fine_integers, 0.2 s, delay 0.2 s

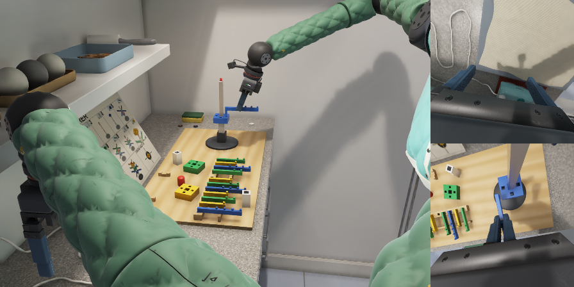R 598 -615 180, 34 -1 -94, -3 -100 0, 7. L 808 302 244, 0 0 -100, 0 100 0, 110. Base. Camera 488 787 642, 13 -91 -40, -99 -14 -2
59809,-61526,18036,30853,-463,5482,665,80796,30212,24421,-2,-31393,-23,11000,0,0,0

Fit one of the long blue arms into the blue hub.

60049,-61689,17237,30829,-460,5488,16,80787,30230,24431,0,-31396,-8,11000,-1,-4,0
